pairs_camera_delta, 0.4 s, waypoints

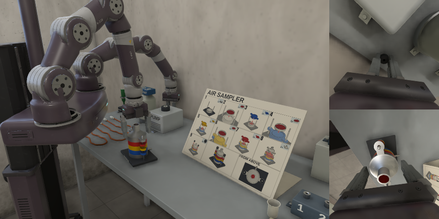R -115 94 1031, 4 95 31, 88 -18 44, 92. L 41 14 1513, 3 95 31, -95 -6 30, 24. Base. Camera 523, -3 -95 -31

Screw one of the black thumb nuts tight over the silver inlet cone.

R: position x=+18 y=-37 z=-49 rotation rx=+0.4 ry=+0.0 rz=+0.1 | L: position x=+8 y=-62 z=-52 rotation rx=-0.2 ry=-9.4 rz=-2.9 grip=-5 | base forward=+0 left=+0 turn_left=+0.0
